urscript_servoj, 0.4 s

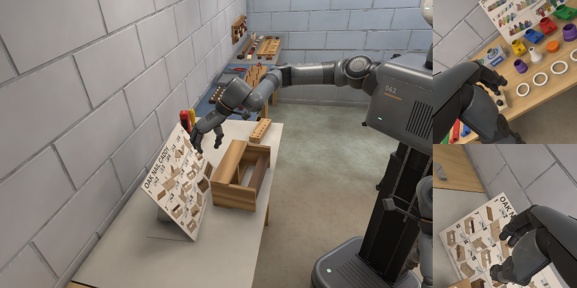R joints 49 69 -42 103 48 -74 50, 673 -323 320, 6 -10 -99, 98 -16 8, 43, tips 17 17 124, 26 76 125, 6 77 125, -15 77 121. L joints 20 79 -34 136 38 -99 106, 483 320 230, 0 0 -100, -65 -76 0, 96, tips 16 10 123, 29 -102 125, 6 -104 124, -18 -104 121. Torso joints 773. Base. Camera 993 435 892, -35 -75 -57, -88 47 -8
servoj([0.8638, 1.1993, -0.7250, 1.7906, 0.8325, -1.2922, 0.8812]) # right
rq_move(141) # right
set_thumb([0.017, 0.017, 0.124]) # right
set_index([0.026, 0.076, 0.125]) # right
set_middle([0.006, 0.077, 0.125]) # right
set_ring([-0.015, 0.077, 0.121]) # right
servoj([0.3565, 1.3735, -0.5876, 2.3823, 0.6619, -1.7208, 1.8421]) # left
rq_move(0) # left
set_thumb([0.016, 0.010, 0.123]) # left
set_index([0.029, -0.102, 0.125]) # left
set_middle([0.006, -0.104, 0.124]) # left
set_ring([-0.018, -0.104, 0.121]) # left
set_torso([0.773])
set_base([0.000, 0.000, 0.0000])

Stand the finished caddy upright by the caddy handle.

servoj([0.8554, 1.2343, -0.7865, 1.8683, 0.8590, -1.3221, 0.6683]) # right
rq_move(190) # right
set_thumb([0.017, 0.026, 0.123]) # right
set_index([0.026, 0.070, 0.124]) # right
set_middle([0.006, 0.072, 0.124]) # right
set_ring([-0.015, 0.075, 0.121]) # right
servoj([0.3577, 1.3725, -0.5886, 2.3813, 0.6616, -1.7213, 1.8417]) # left
set_thumb([0.017, 0.010, 0.122]) # left
set_index([0.028, -0.103, 0.125]) # left
